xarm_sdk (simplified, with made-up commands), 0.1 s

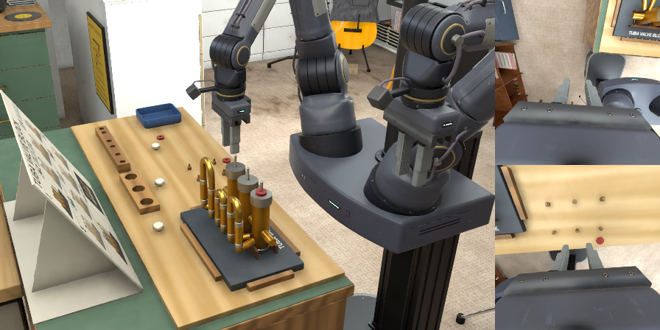R 340 -144 950, 0 0 -100, 0 -100 0, 33. L 267 377 1124, -1 0 -100, 0 -100 0, 29. Base. Camera 856 996 1583, -39 -79 -48, -90 44 1
right.set_servo_cartesian([340.0, -143.7, 950.1, -179.8, -0.1, 0.2])
right.set_gripper_position(255)
left.set_servo_cartesian([266.6, 377.1, 1124.2, 179.9, 0.3, 0.0])
left.set_gripper_position(225)
base.move(0.0, 0.0, 0.0)

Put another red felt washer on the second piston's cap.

right.set_servo_cartesian([328.9, -185.5, 925.7, -180.1, 0.0, 0.2])
left.set_servo_cartesian([266.6, 376.8, 1124.3, 180.0, 0.2, 0.0])
